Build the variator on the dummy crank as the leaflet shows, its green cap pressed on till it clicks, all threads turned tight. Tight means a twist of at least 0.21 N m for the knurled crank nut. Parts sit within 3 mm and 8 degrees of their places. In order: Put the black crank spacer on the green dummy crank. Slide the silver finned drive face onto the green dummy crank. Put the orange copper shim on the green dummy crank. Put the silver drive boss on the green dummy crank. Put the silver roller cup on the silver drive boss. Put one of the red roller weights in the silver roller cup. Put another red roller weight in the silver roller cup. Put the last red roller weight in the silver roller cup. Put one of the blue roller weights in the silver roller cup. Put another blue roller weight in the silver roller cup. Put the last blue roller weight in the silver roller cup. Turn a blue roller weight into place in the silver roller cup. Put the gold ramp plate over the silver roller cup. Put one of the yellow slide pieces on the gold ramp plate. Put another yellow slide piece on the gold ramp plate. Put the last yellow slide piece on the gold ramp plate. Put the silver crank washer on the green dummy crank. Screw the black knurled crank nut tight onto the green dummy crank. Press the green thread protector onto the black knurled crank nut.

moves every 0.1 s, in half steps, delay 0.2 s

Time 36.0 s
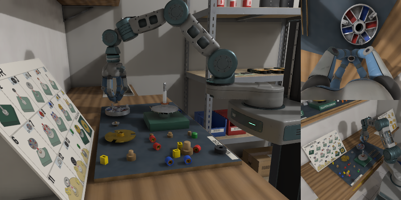C513 R457553497500600500403500524016t500485657i517500657m500519658r483500657e524468486

R574454428501478497500
R575454425501476497500
R576454427499476498500
R575454430499474498500
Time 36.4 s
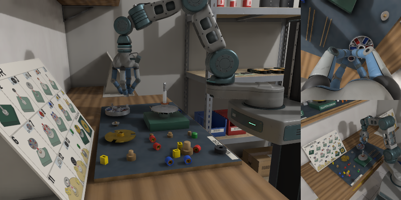C513 R473543482499600500400499510016t500485657i517500657m500519658r483500657e540457480

R574454428499474498500
R576456427499476498500
R576456427499478498500
R572456429499480498500
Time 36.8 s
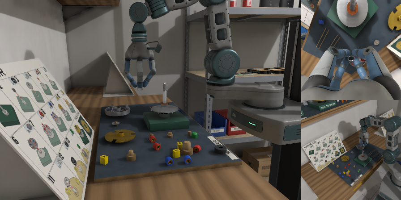C513 R489533467499600500400499491016t500485657i517500657m500519658r483500657e557451475

R568458434501482497500
R560466443501486497500
R546476455499492498500
R529486470499496498500
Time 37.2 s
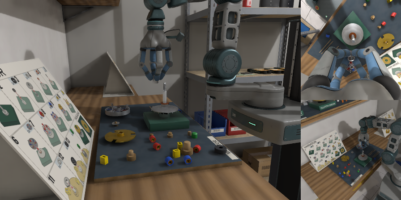C513 R504524453499600500403499478016t500485657i517500657m500519658r483500657e571450474

R515494482
R507498492
hold
hold
